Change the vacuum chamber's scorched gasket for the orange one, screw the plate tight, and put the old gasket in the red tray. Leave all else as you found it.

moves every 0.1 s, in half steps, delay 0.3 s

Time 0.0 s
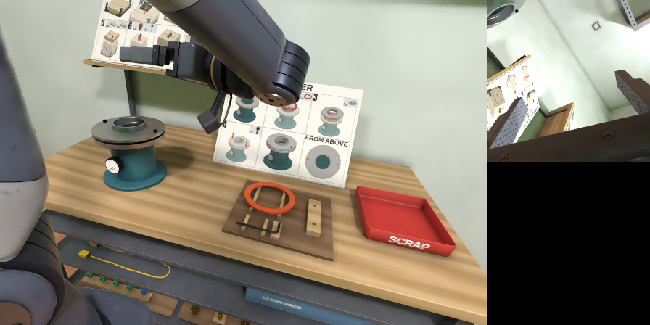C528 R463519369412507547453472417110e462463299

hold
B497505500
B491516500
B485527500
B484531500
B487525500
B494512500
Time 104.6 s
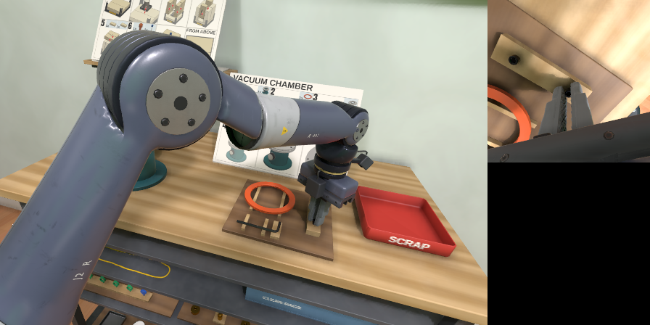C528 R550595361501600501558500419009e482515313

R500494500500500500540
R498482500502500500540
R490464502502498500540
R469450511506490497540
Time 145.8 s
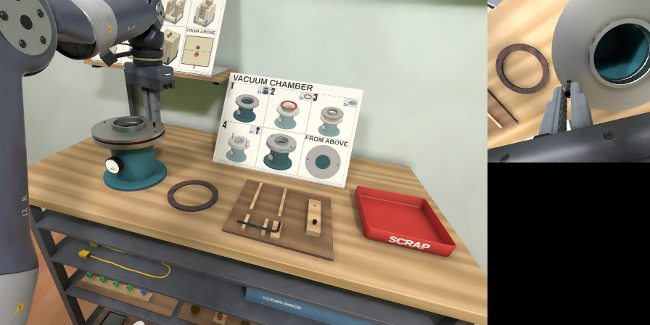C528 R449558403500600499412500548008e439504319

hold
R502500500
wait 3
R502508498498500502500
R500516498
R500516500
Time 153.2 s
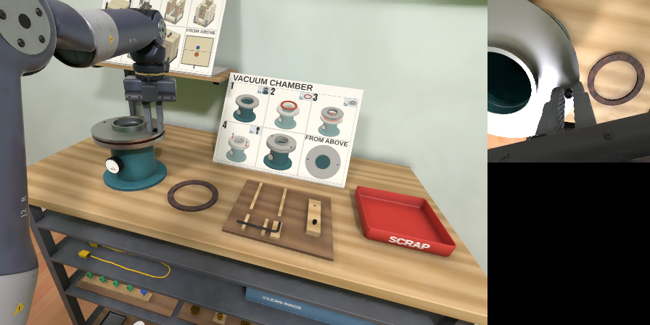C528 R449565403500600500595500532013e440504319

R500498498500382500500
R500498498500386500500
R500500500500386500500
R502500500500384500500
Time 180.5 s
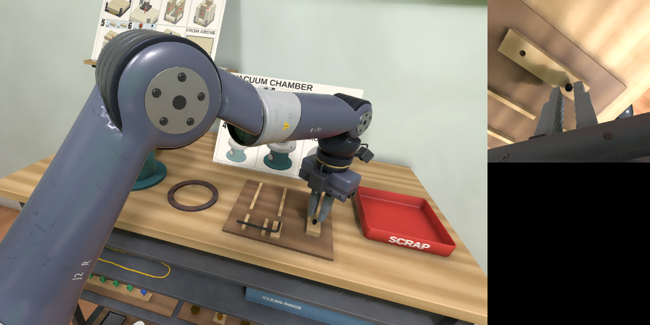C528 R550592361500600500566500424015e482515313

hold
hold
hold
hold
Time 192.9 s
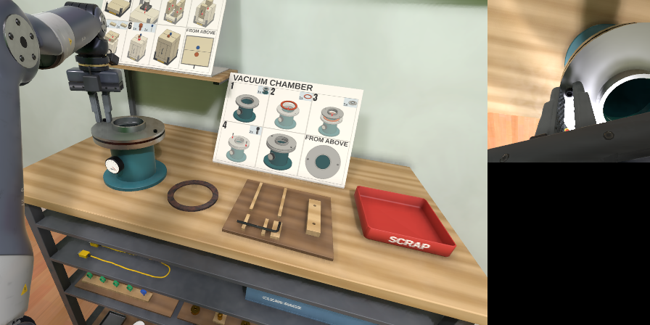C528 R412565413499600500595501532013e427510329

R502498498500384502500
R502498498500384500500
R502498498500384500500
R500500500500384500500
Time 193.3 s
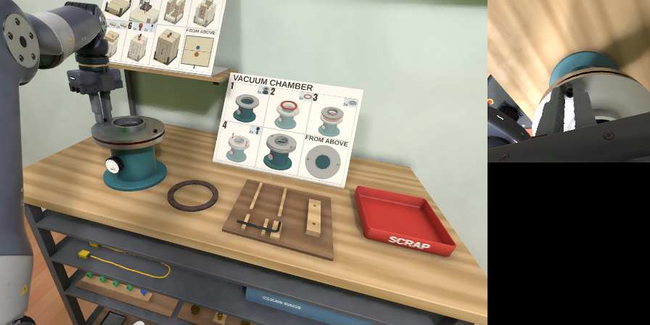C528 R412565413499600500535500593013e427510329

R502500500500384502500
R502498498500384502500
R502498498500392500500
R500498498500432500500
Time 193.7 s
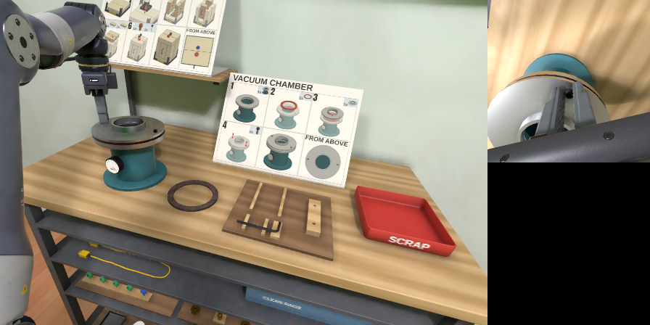C528 R412565413500600500450500586013e427510329

hold
hold
R502498498500500500500
hold
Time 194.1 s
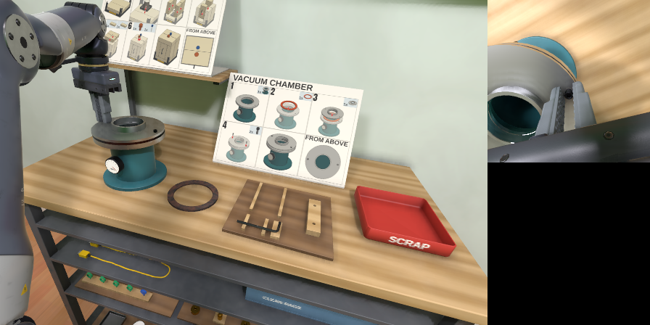C528 R412565413500600500408500540013e427510329

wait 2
R502498500500510500486
R500498500500526500500
R500500498502562500500
R500500498502598500500
R502500498500614500500
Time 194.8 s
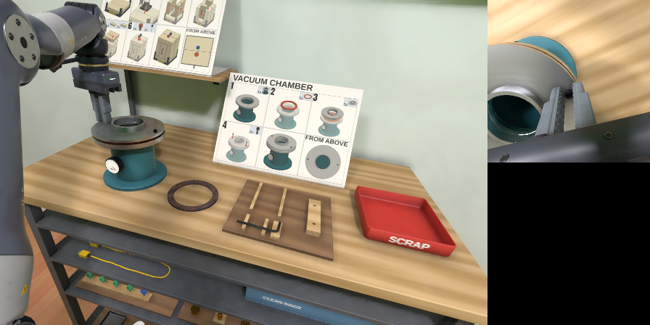C528 R412565413500600499410500543012e427510330

R502500498500616500500
R502500498500616500500
R502500498500616498500
R502500498500616498500
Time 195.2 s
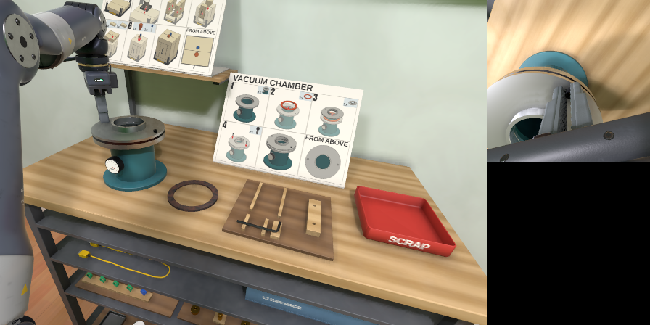C528 R412565413499600500454500589008e427510329

R501500496500616500500
R501500496500616500500
R501500496500616500500
R501500496498616500500
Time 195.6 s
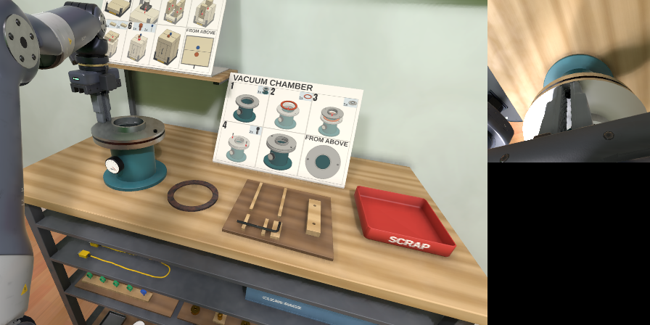C528 R412565413500600500539500592008e427510329

R501500496498616500500
R499500496500616498500
R499500496500616498500
R499500494500616500500
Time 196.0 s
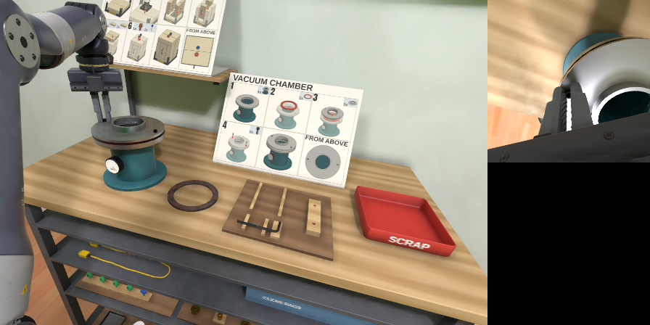C528 R412565413499600500596501528008e427510329

R499500496500614500500
R499500496500614500500
R499500496500616500500
R497500496500616500500
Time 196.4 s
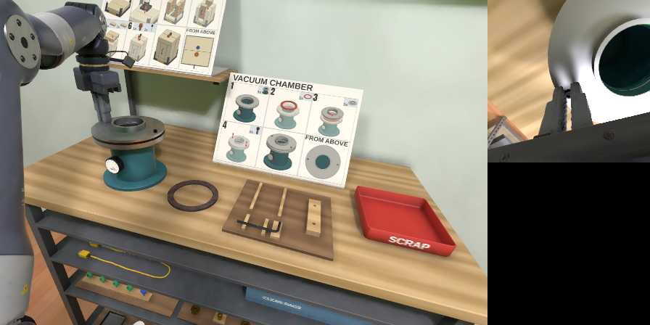C528 R412565413500600500582500442008e427510329

R497500496500616500500
R497500496500616500500
R497500496500616500500
R497500496500616500500
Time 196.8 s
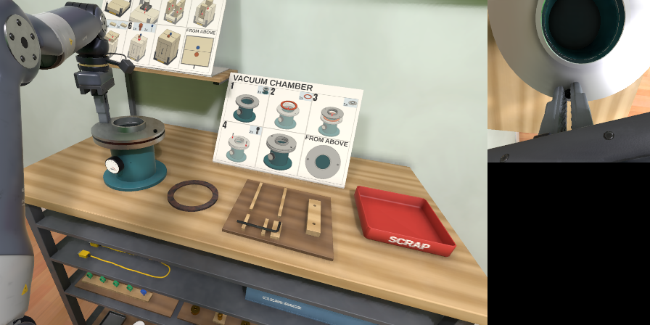C528 R412565413500600500508500400008e427510330

R498500498500608500500
R498500498500566500500
R500500498500522500500
R500500498500504500500
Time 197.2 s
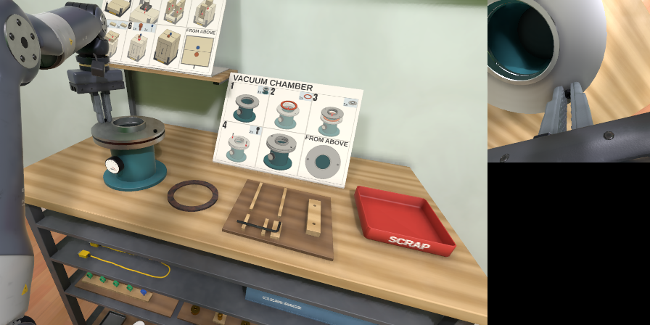C528 R412565413499600500428499431008e427510329

hold
hold
hold
R498500498500490500514
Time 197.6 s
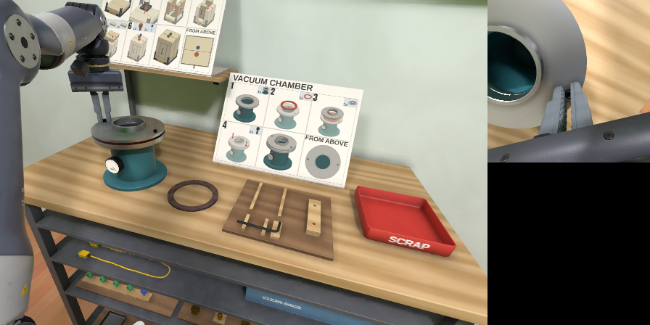C528 R412565413499600500410499456008e427510329

R498500498500474500505
R500500498500436502500
R502500498500402502500
R500500498500386502500
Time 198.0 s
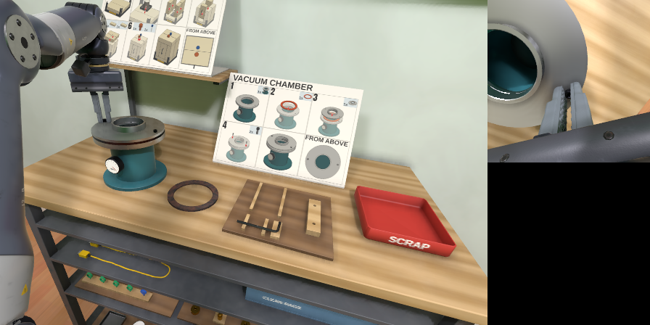C528 R412565413500600500413500451012e427510330

R500500498500384502500
R500500498500386500500
R500500498500384500500
R500500498500382502500
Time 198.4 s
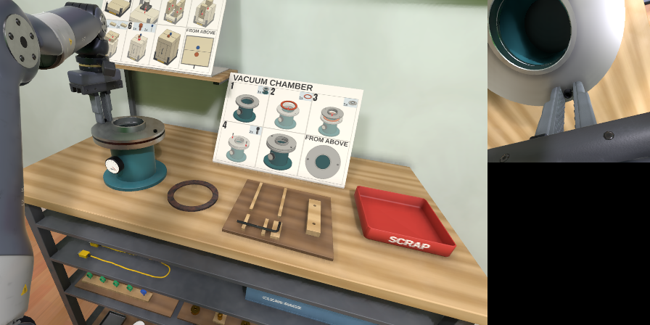C528 R412565413499600500468500405013e427510329

R502500498498382502500
R502500498498384500500
R500500500500384500500
R498500498500384502500
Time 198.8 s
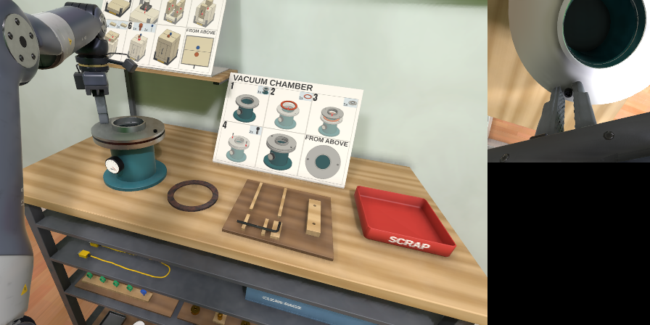C528 R412565413499600500553501416013e427510329

R500500498500384502500
R502500498500384500500
R502498498500384500500
R500500498500382500500
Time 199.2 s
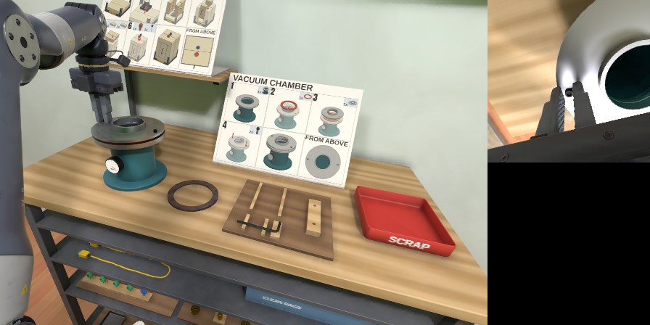C528 R412565413499600500599501488013e427510329

R500500498498382502500
R500498498498384502500
R502500500500386500500
R502500498500384500500
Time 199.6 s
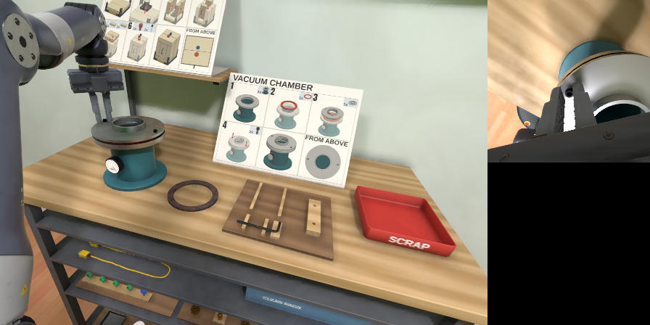C528 R412565413500600500572500570013e427510329

R500500498500382502500
R500500498500382502500
R500500498500384502500
R500500498500384502500
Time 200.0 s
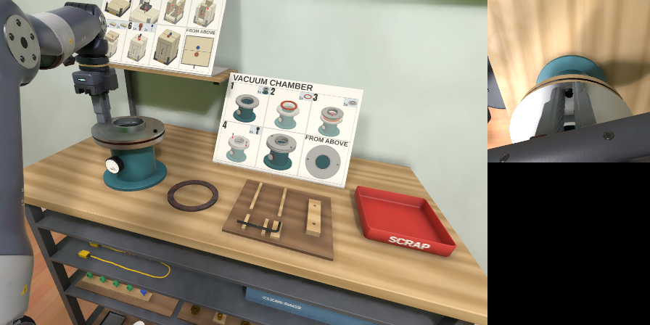C528 R412565413500600500492500600013e427510330

R500500498500392500500
R500500498500434500500
R500500498500476500500
hold
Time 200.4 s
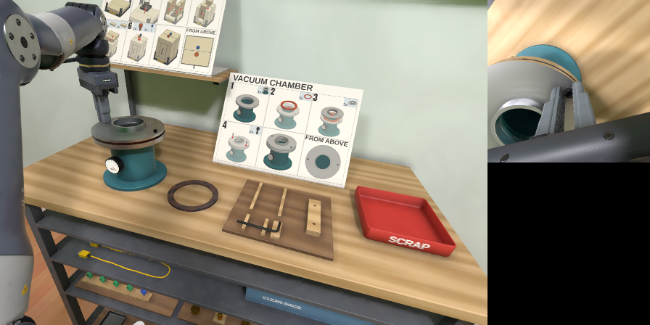C528 R412565413499600500418499557013e427510329

hold
R502498498500510500487
R502498498500526500500
R502498498500562500500
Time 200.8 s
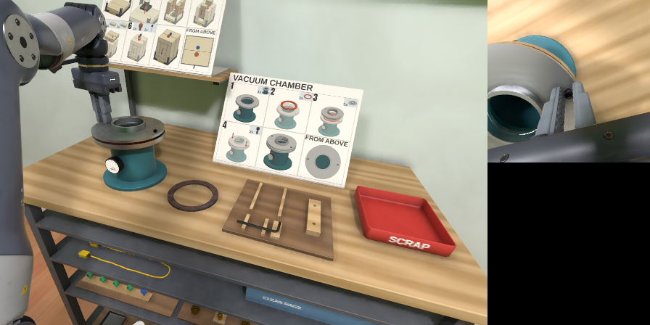C528 R412565413500600500408500540013e427510329

R500498498500598500500
R502498498500612500500
R502498498500616500500
R502498498500616498500
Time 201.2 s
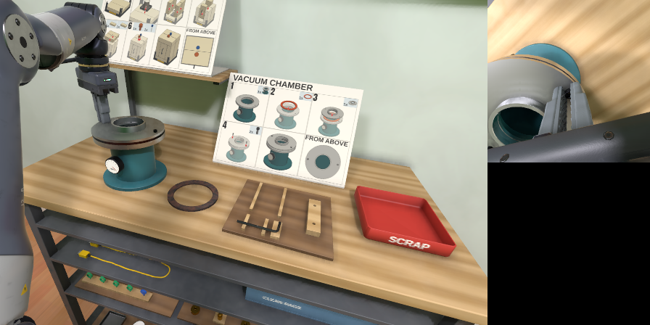C528 R412565413500600500428500569008e427510329

R502498498500614498500
R502498498500614500500
R501498496500616500500
R501498496500618498500
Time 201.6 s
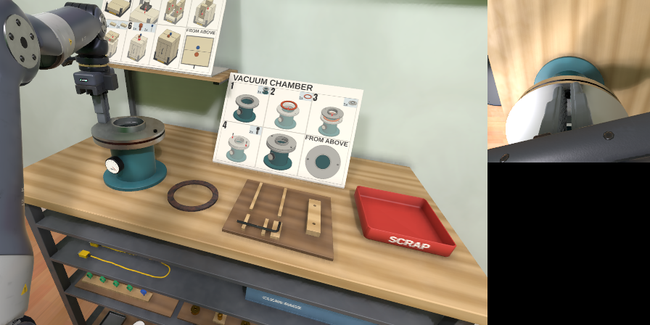C528 R412565413500600500507500600008e427510329

R501498496500616498500
R501498496500616500500
R501498496500616500500
R501498494498616500500
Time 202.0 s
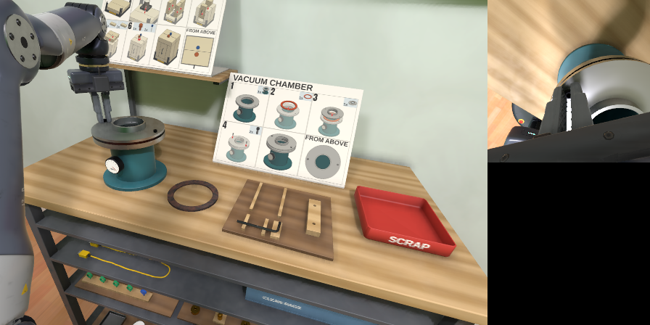C528 R412565413500600500582500557008e427510329

R499498494498616500500
R499498494498616500500
R499498494498616500500
R499498494498616498500
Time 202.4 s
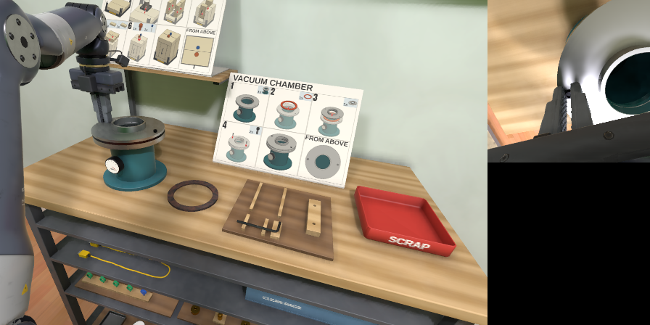C528 R412565413499600500596501473008e427510329

R499498496498616498500
R497498496500616500500
R497498496500616500500
R497498496500618500500
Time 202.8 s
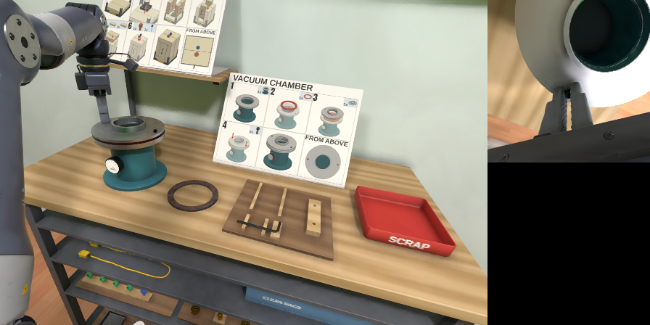C528 R412565413500600500540500408008e427510329

R497498496500618500500
R497498496500616500500
R498498498500608500500
R498498498500566500500
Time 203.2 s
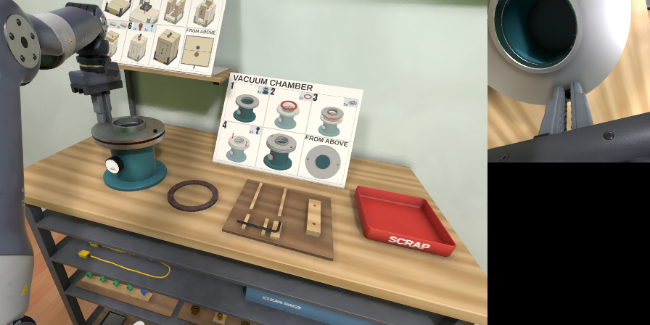C528 R412565413499600500454500411008e427510329

R500498498500524500500
hold
hold
R500498498500490500514
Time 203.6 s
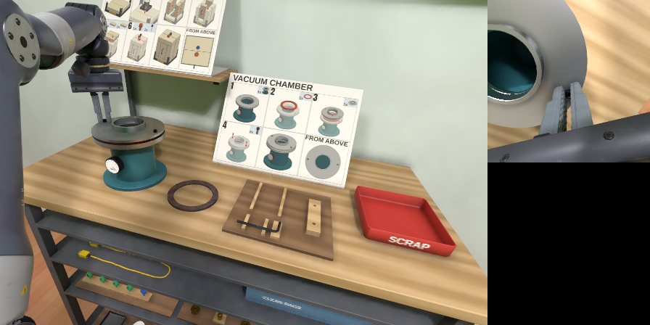C528 R412565413499600500411500455008e427510329

R500498498500474500505
R500498498498438500500
R500498498498402500500
R500500498500386502500
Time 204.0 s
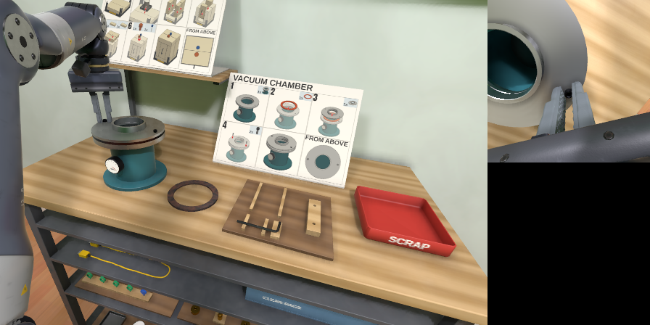C528 R412565413500600500413500450016e427510329

R502500498500386502500
R502498498500384502500
R500498498500384502500
R502498498500384502500
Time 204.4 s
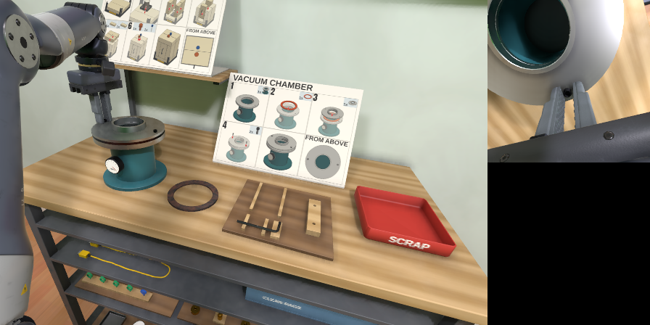C528 R412565413500600500468500405013e427510330

R502498500500384500500
R502500500500386500500
R502500498500384502500
R502498498500382502500
